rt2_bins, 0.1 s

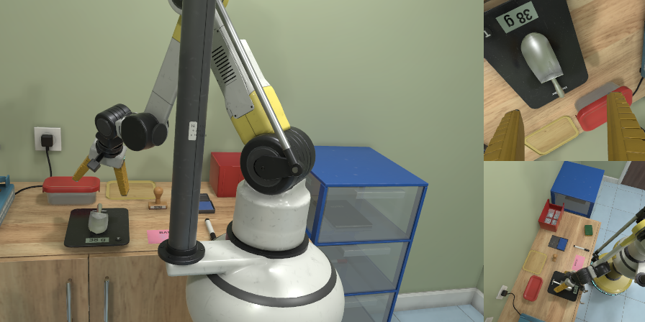R 469 356 849, 46 15 -87, 19 95 26, 111. Camera -731 310 1378, 90 -28 -34, -25 -96 11

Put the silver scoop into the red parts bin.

0 131 129 119 117 131 138 0
